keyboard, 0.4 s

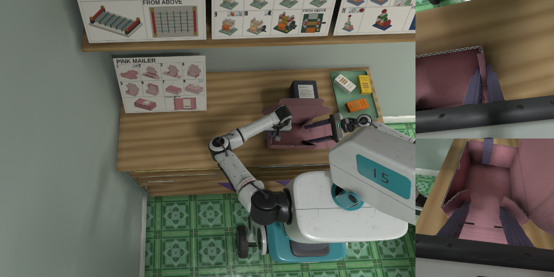R 501 1374 544, -79 62 0, 0 0 100, 67. L 304 1377 533, -4 100 0, -100 -4 1, 9. Base. Camera 2203, 0 93 36, 100 0 0

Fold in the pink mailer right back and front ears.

R> a1 w1 z37 L> x4
